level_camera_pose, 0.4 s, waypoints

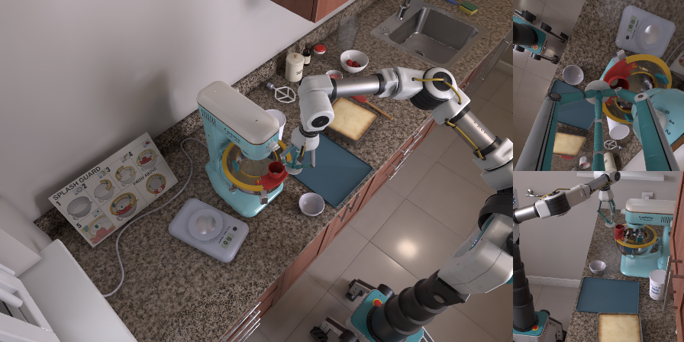R 124 965 681, -11 99 11, -70 -15 69, 12, tips 0 -11 199, 11 7 199, -11 6 199. Base. Camera 1296, 0 83 56, 100 0 0
R531741420489599511430485569012t500500500i500500500m500500500 B500500500

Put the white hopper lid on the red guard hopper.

R519743423488599511430484569000t500504499i494496497m507497498 B499500500
